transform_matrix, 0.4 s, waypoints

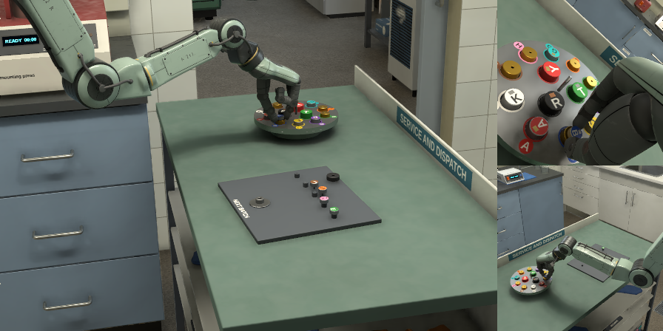R 684 166 950, 5 1 -100, 100 5 5, 4, tips 20 40 148, 21 72 149, 8 54 77, -13 51 68. Base. Camera 75 -1654 1640, 25 88 -39, 96 -29 -3
matrix: -0.049 0.997 0.053 0.684 0.999 0.048 0.005 0.166 0.003 0.053 -0.999 0.950; gripper: 0.004; thumb: 0.020 0.040 0.148; index: 0.021 0.072 0.149; middle: 0.008 0.054 0.077; ring: -0.013 0.051 0.068
base: 0.000 0.000 0.000

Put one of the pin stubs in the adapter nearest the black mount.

matrix: -0.049 0.997 0.053 0.684 0.999 0.049 0.005 0.166 0.003 0.053 -0.999 0.950; gripper: 0.005; thumb: 0.020 0.039 0.148; index: 0.021 0.074 0.149; middle: 0.008 0.053 0.077
